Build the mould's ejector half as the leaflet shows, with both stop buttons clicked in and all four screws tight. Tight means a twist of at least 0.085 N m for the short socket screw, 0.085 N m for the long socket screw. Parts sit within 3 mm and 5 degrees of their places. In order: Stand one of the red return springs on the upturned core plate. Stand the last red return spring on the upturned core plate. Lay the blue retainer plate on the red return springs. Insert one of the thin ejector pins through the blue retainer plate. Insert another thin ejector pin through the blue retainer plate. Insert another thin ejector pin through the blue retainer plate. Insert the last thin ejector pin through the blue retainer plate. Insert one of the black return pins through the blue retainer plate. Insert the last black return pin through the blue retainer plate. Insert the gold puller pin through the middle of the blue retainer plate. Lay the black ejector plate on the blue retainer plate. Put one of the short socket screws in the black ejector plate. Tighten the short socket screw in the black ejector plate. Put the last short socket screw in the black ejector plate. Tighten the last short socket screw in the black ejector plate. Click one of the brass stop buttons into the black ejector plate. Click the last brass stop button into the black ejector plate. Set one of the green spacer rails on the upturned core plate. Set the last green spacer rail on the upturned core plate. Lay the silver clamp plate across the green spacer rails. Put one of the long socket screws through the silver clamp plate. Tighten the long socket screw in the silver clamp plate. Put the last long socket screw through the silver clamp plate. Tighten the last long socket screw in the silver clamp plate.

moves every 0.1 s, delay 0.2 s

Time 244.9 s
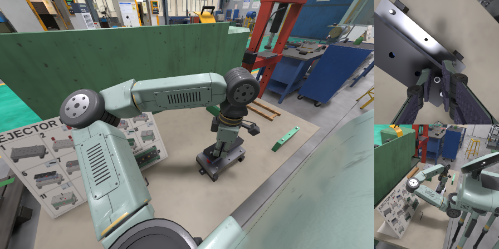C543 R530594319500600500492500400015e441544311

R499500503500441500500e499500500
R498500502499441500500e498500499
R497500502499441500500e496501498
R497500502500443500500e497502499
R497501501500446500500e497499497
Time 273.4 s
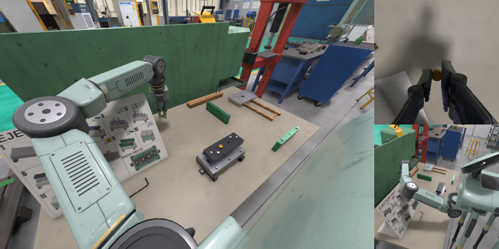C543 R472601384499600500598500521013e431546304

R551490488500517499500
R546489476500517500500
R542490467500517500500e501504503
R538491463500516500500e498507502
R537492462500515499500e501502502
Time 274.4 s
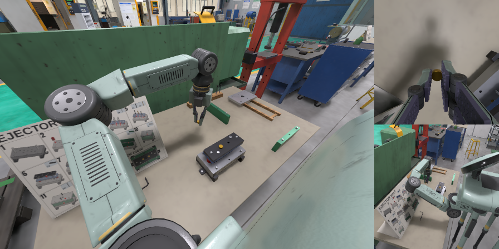C543 R517591356500600501593501464013e440542310

R537491461499516499500
R538492461499517500500e520498512
R535495464499516500500e523511519
R528501472500512500500e519514518
R518507482500506500500
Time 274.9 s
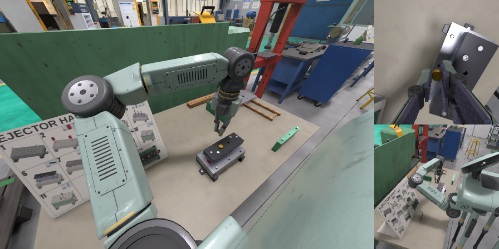C543 R536587336500600500579500438013e450541316

R508506491
hold
R500501500
hold
hold
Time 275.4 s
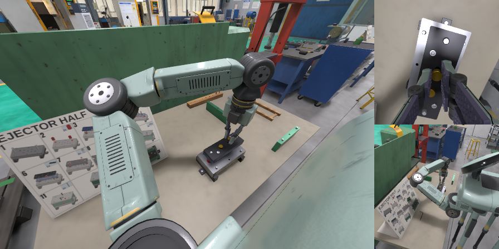C543 R541589331500600500575500434013e453543318

hold
R500503500
R501507500499501499500
R501508500
R500506500
R500505500
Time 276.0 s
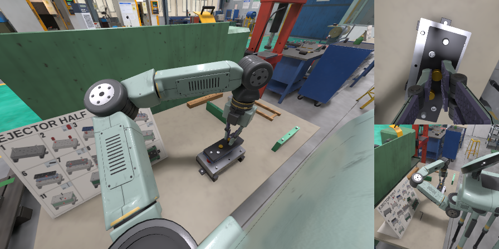C543 R541591331501600499575499433013e453545319

R500505500
R500506500
R500506500
R500508500
R500509500
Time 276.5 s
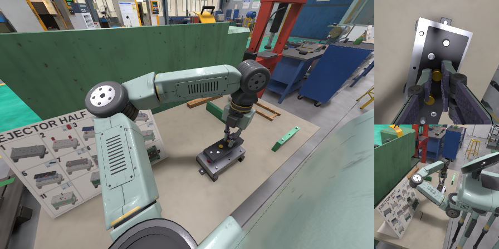C543 R541593331501600500575499433013e453546319

R500509500
hold
R500503500
R500498500
R500497500
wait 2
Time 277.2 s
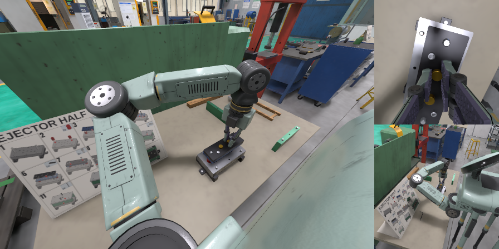C543 R541593331501600500575499433013e452545319

R500498500500500500510
R500499500500500500509
hold
hold
hold
hold
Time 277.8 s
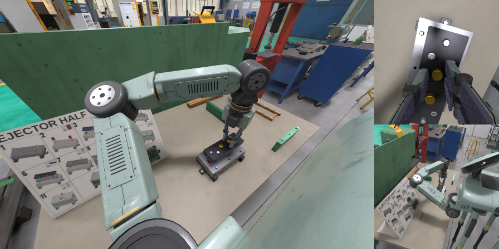C543 R541593331501600500575499433024e452545319

hold
hold
hold
R507491502
R516484504500500500511
R532486508500502500500
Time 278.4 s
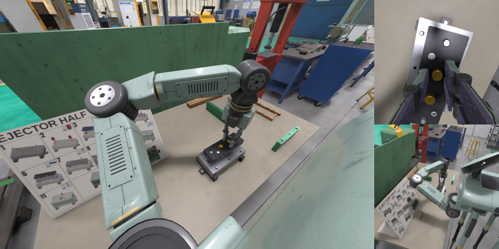C543 R542592331501600500575499433023e454545319

R545494513500504500500
R553500515500505500500
R554502515501505500500
R553503514501505500500e554506511
R554504515501505500500
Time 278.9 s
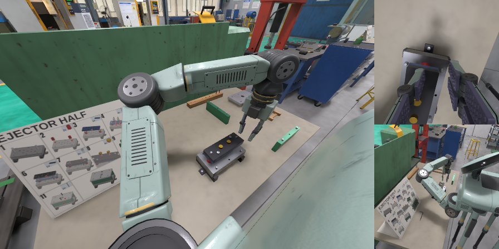C543 R564588337500600499570499429034e476542325

R553505515501505499500
R553504515501505499500
R552505515501505499500
R554506516501505500500
R553507516501505500500
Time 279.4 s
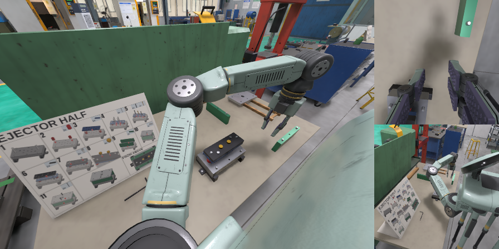C543 R592590345500600499564499423034e506546327

R554507515501505499500
R549510514502504499500
R544512513502504499500
R535515510
R524519507
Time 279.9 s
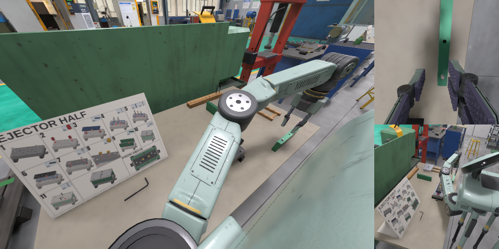C543 R618594353500600499557499418034e538553316

R513517505
hold
R502502501
hold
R501500501500501500500
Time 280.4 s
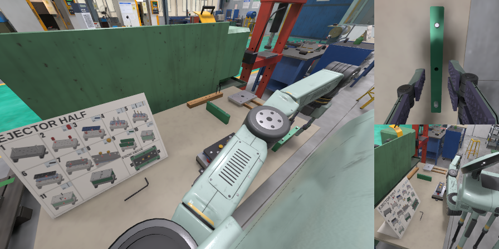C543 R624600354500600500556500417034e548557309

R500500501
hold
R499505500
R499514500
R498520500
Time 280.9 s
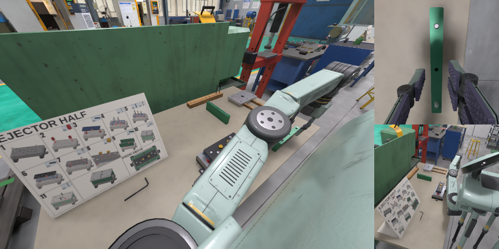C543 R625601355500600500556500417034e548557309

R499519500
R500512500
R500506500
hold
hold
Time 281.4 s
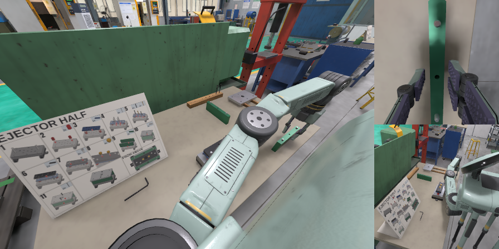C543 R624608355500600500556500417034e545560313

hold
R500500500500500500467
hold
hold
hold
hold
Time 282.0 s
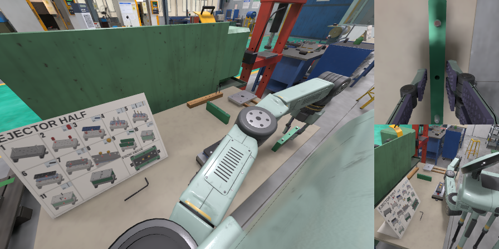C543 R624608354500600500556500417020e545561313

hold
hold
hold
hold
hold
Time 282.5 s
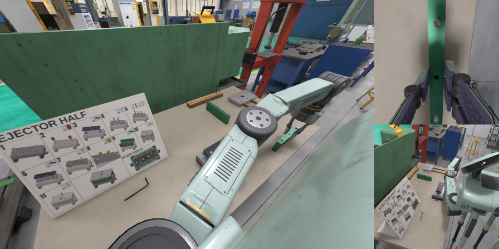C543 R624608354500600500556500417020e545561313

R500486500
R498471500
R492454498
R483447496
R472449495
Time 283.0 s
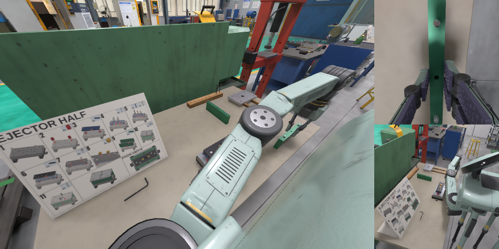C543 R623599354500600500556500417020e546556311

R463458493
R454467491
R450474489
R447481489
R446485489
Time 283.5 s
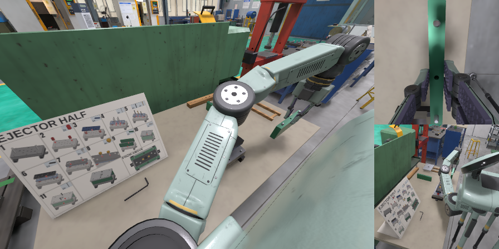C543 R603579350500600501556501417020e521543320

R444488489
R445488489
R445488489
R444488488
R445489488
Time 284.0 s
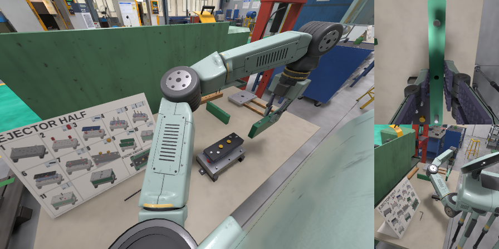C543 R575573345500600501556501417020e491538324

R444489489
R445491489
R444495489
R445503489e449511487
R450511490
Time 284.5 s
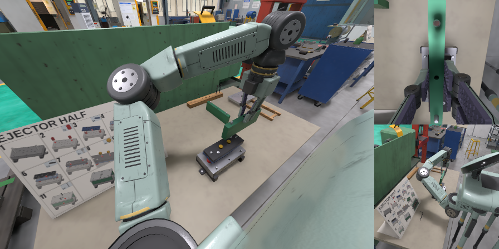C543 R547569339500600501556501417020e463537319

R466518493
R482521496
R494514498
R499504500
hold
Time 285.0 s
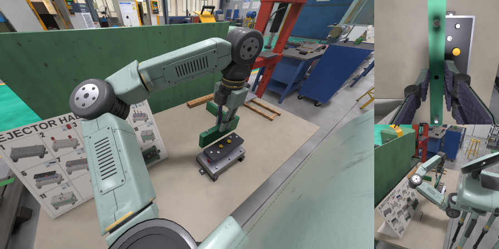C543 R531578336500600500556500417020e448543315

hold
R500506501500501500500
R500515501
R499521500500501500500
R500522500
R500518500
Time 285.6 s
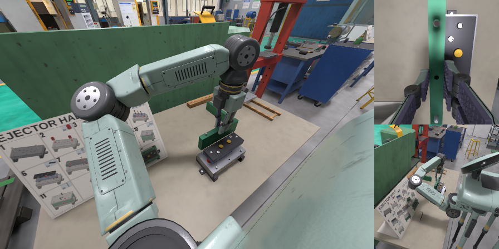C543 R531582336500600500555500416020e447546316

R500514500
R500509500
R500507499
R500505499
R500505499
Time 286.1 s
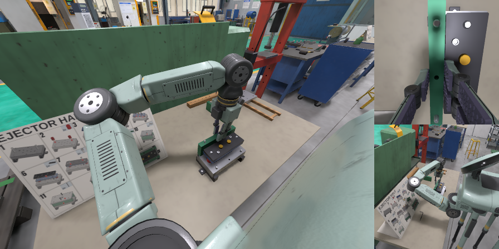C543 R531591336500600500555500416020e445549317

R500502500
hold
hold
R500502500500500500510
R500502500500500500507
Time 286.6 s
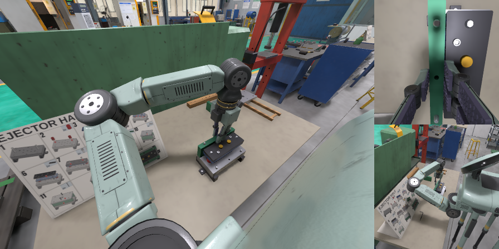C543 R531593336500600500555500416020e445550317

hold
hold
R501497499
R501489499
R500477500
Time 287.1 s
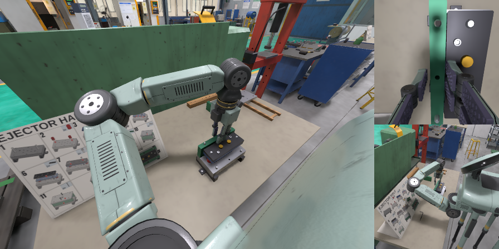C543 R531593336500600500555500416027e445550317

R499467500
R500467500500500500507
R500474500
R500485500
R500494500
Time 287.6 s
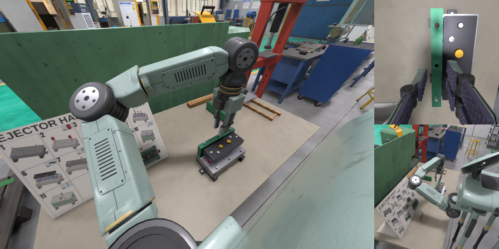C543 R531579336500600500555500416034e447543315

hold
R500500500
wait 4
B499498501
B498494503
B497491504
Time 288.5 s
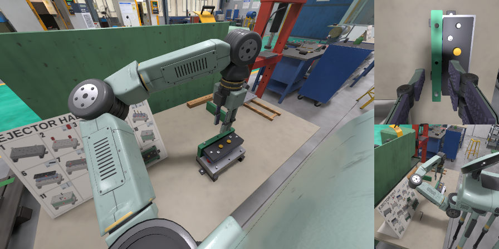C543 R532577336500600500555500416034e448542315

B496488505
B495486507
B494483508
B493480509
B492478511
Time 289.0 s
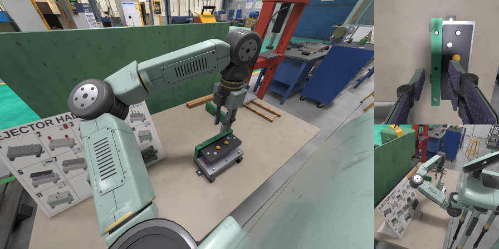C543 R532577336500600500555500416034e448543315

B492476512
B491473513
B490469514
B488467515
B488466516
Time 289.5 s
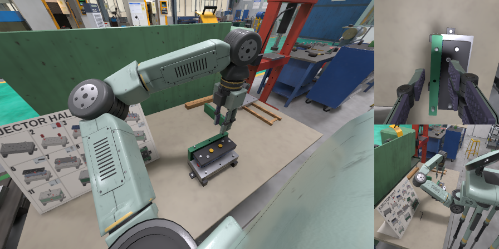C543 R531577336500600500555500416034e448543315

B487464518
B487462518
B487460519
B487459519
B485457521
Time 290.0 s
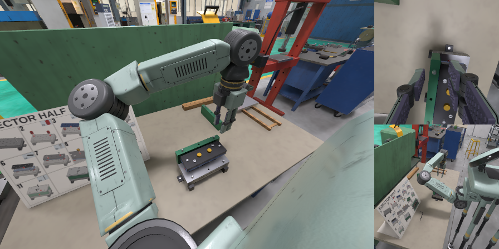C543 R531577336500600500555500416034e447543315

B485456521
B485455521
B484453522
B484453522
B484452523
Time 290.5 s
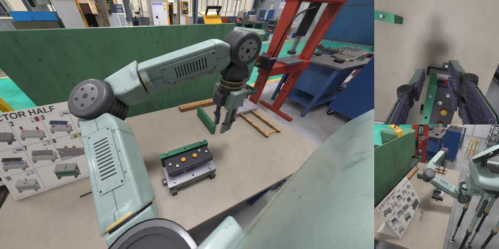C543 R531577336500600500555500416034e448542315

B484452523
B484452523
B484452522
B484453522
B484453523
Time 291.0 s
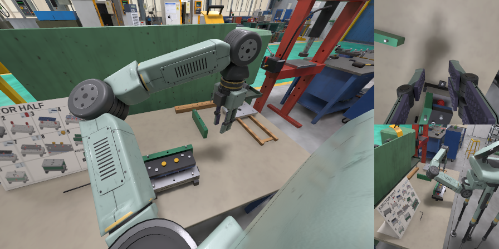C543 R531577336500600500555500416034e448543315

B484453523
B484453522
B484454522
B485455521
B486457520
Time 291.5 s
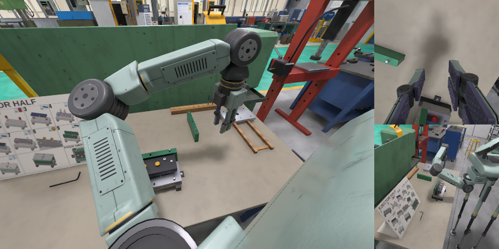C543 R531577336500600500555500416034e448543315

B486458520
B486459520
B487461518
B488464517
B488466516
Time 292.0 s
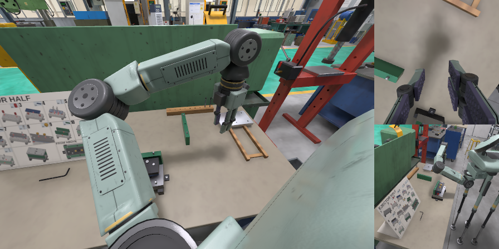C543 R531577336500600500555500416034e448543315

B488468516
B489469515
B490471514
B491474512
B493478510
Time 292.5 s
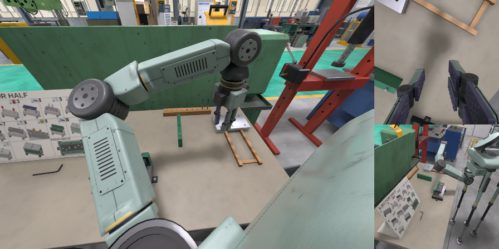C543 R531577336500600500555500416034e448542315

B493480509
B494482508
B495485507
B496488506
B497492505
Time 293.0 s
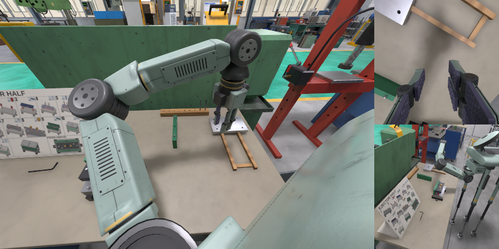C543 R531577336500600500555500416034e448543315

B498494503
hold
hold
hold
R498500501500499500500
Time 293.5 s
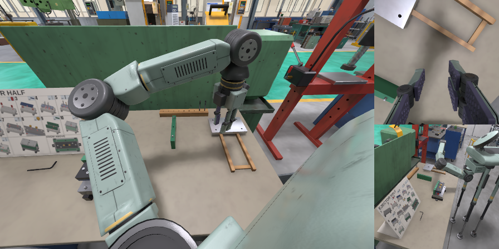C543 R531577336500600500555500416034e448542315

R492503505500495500500
R483507511500490500500
R471512518500483500500
R463514523500478500500
R458516526500474500500
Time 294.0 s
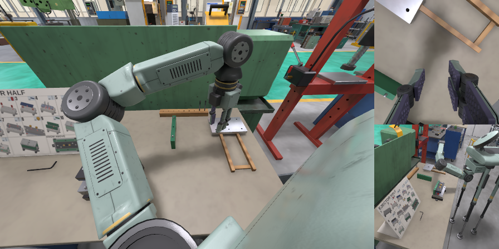C543 R525580341500600500566500425034e443544312

R456517527500473500500
R457517526500474500500
R458516526500474500500
R458517526501471500500
R460517525501470500500e485507488
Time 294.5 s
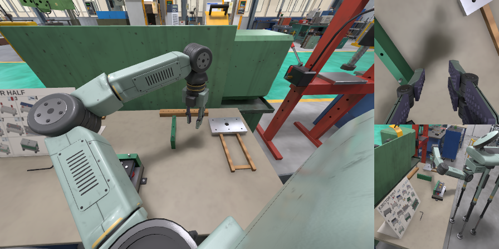C543 R503589354500600500593499463034e430547304

R463517523500473500500e488508491
R466517521500478500500e491508494
R474517516500488501500
R483515511501496501500
R491510506
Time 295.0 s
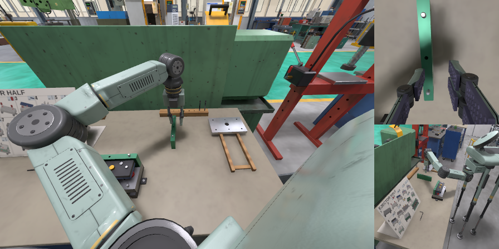C543 R484598365501600499600499504034e424551300

hold
hold
R500500500500500500500
R500501500
R500509501
R501517501500501500500
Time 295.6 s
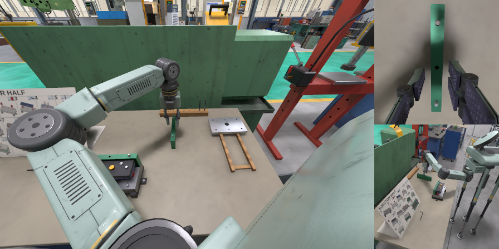C543 R482600367500600500600500505034e423552299

R501519501
R501515501500501500500
R500509500
hold
hold
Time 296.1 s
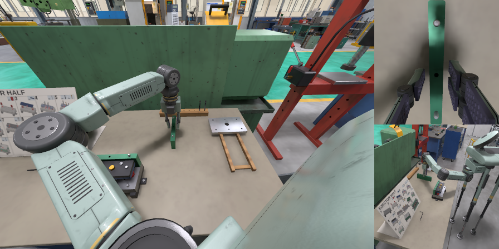C543 R482608367500600500600500503034e423556300

R500499500500500500466
hold
hold
hold
hold
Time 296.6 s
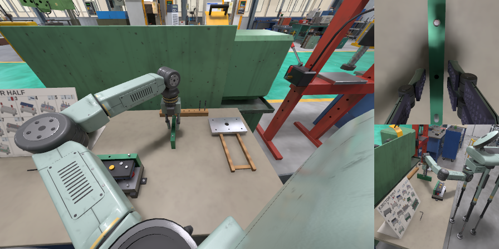C543 R482608367500600500600500503025e423556300

hold
hold
hold
hold
hold
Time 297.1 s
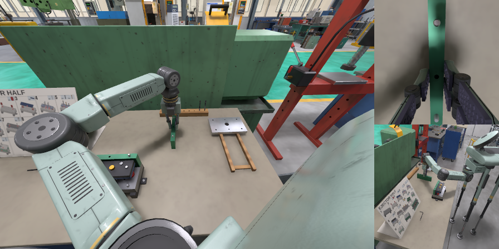C543 R482608367500600500600500503020e423556300

R499486498
R497471494500499500500
R491460483500496500500
R485459472500491500500
R480463464500480500500
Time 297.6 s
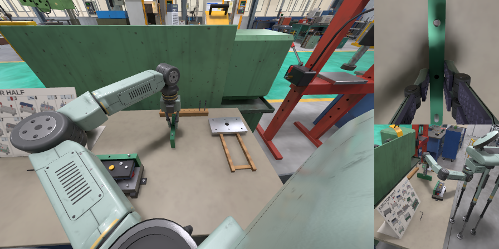C543 R481601365500600500600500505020e422551297

R479468460500471500500
R477473457499468500500
R476474454499469500500e485483450
R474476452499469500500
R474476451500470500500
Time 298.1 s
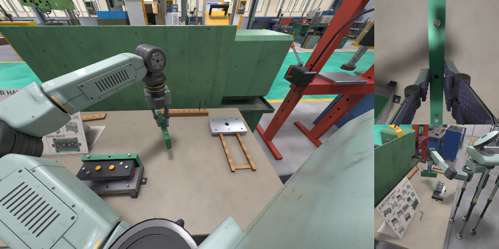C543 R471585346500600500589500545020e414541274

R474477452499471500500
R474477451499471500500
R474477451499470500500
R474477451500470500500e505494439
R475480453499468500500e507498443
